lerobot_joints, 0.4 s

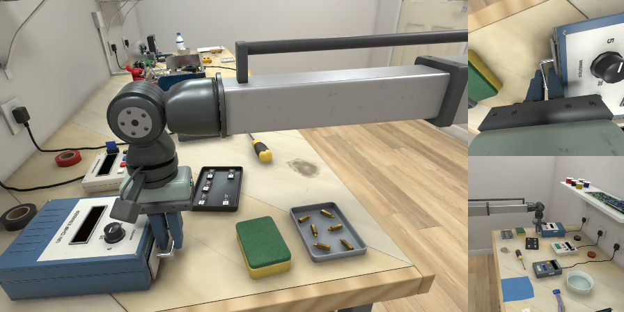R joints -43 92 261 264 0 -92 94, 801 696 29, 0 0 -100, 78 63 0, 13. Camera 498 894 365, 55 -68 -49, -80 -60 -7
{"j1.pos": -42.9, "j2.pos": 91.5, "j3.pos": 261.1, "j4.pos": 263.5, "j5.pos": -0.2, "j6.pos": -91.6, "j7.pos": 94.0, "grip.pos": 14}

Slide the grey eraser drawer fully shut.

{"j1.pos": -42.9, "j2.pos": 91.9, "j3.pos": 260.5, "j4.pos": 262.9, "j5.pos": -0.2, "j6.pos": -91.8, "j7.pos": 93.9, "grip.pos": 14}
